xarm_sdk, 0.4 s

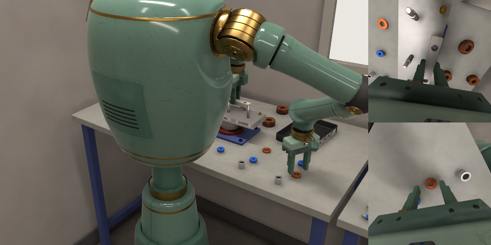R 300 -314 31, 0 0 -100, -87 49 0, 48. L 472 35 127, 0 0 -100, 100 0 0, 21. Base. Camera -816 -721 798, 70 55 -46, 61 -79 -3
right.set_servo_cartesian([299.8, -314.1, 30.6, -179.8, -0.2, -119.6])
right.set_gripper_position(373)
left.set_servo_cartesian([472.1, 35.3, 126.8, 179.7, 0.0, 90.0])
left.set_gripper_position(162)
base.move(0.0, 0.0, 0.0)

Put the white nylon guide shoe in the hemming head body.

right.set_servo_cartesian([299.7, -313.9, 30.7, -179.8, -0.2, -119.6])
left.set_servo_cartesian([472.6, 35.0, 111.0, 179.7, 0.0, 90.0])
left.set_gripper_position(0)
